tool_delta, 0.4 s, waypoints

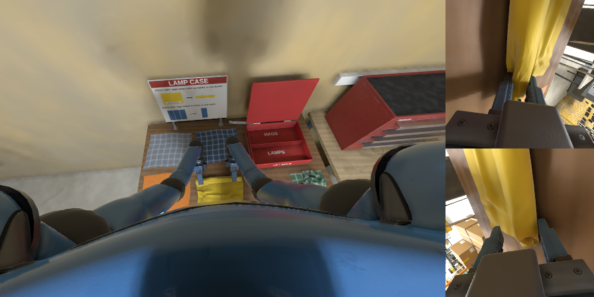R 66 879 260, 6 79 -61, -8 61 79, 58. L -131 890 233, 8 71 -70, 8 -70 -71, 24. Base. Head -6 63. Camera 920, 0 89 46, 100 0 0

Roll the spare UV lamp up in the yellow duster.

R500500513514500500493 L500500500500500500495 B500500500
